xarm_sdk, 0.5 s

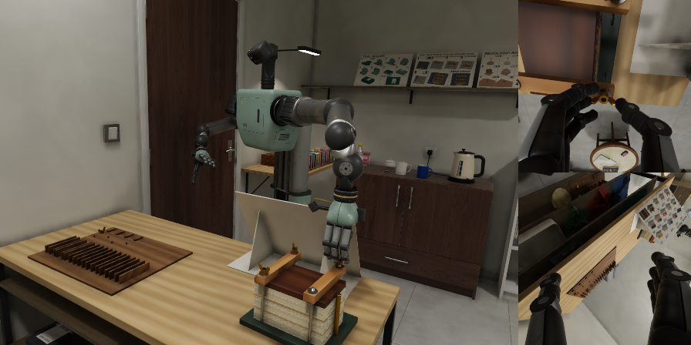R 278 -221 201, 34 76 -56, -31 65 69, 126, tips 0 -76 145, 23 74 147, 0 74 147, -23 74 147. L 353 799 191, 2 2 -100, -91 -41 -3, 33, tips 0 25 145, 23 -17 145, 0 -26 147, -23 -16 145. Base. Camera 1043 1420 592, -55 -81 -21, -83 55 4
right.set_servo_cartesian([278.4, -220.6, 201.4, 128.9, 27.2, 176.0])
right.set_gripper_position(850)
right.move_thumb(0.0, -75.7, 145.3)
right.move_index(23.0, 74.2, 146.8)
right.move_middle(0.0, 73.9, 146.7)
right.move_ring(-23.0, 73.9, 147.0)
left.set_servo_cartesian([353.5, 798.9, 191.0, -178.3, 0.5, -65.7])
left.set_gripper_position(225)
left.move_thumb(0.0, 24.6, 144.9)
left.move_index(23.0, -16.9, 145.4)
left.move_middle(0.0, -26.5, 146.9)
left.move_ring(-23.0, -16.4, 145.0)
base.move(0.0, 0.0, 0.0)

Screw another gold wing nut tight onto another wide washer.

right.move_thumb(0.0, -75.6, 145.3)
right.move_index(23.0, 73.7, 146.3)
right.move_middle(0.0, 73.6, 146.8)
right.move_ring(-23.0, 73.8, 147.0)
left.set_servo_cartesian([354.4, 800.8, 190.5, -178.5, 0.0, -117.2])
left.set_gripper_position(123)
left.move_thumb(0.0, 15.9, 141.7)
left.move_index(23.0, -16.8, 145.5)
left.move_middle(0.0, -14.1, 144.0)
left.move_ring(-23.0, -16.3, 145.0)
base.move(0.1, 0.0, 0.0)
